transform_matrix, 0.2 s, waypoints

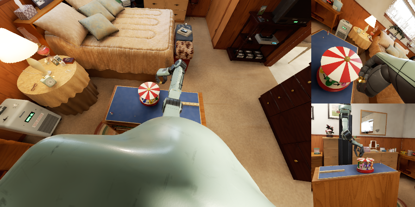R 683 212 978, 1 6 -100, 6 100 6, 18, tips 20 34 148, 30 71 149, 8 71 150, -13 52 68. Base. Head 21 62. Camera 69 23 1726, 45 17 -88, 37 -93 0
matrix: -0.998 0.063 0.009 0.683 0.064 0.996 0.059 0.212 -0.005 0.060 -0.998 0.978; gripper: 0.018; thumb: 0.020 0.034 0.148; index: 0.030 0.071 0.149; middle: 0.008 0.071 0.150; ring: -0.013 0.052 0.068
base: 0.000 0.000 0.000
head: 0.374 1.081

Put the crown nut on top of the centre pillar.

matrix: -0.988 -0.153 -0.014 0.661 -0.153 0.986 0.063 0.242 0.004 0.064 -0.998 0.991; gripper: 0.003; thumb: 0.020 0.049 0.145; index: 0.029 0.064 0.147; middle: 0.008 0.064 0.147
head: 0.372 1.081
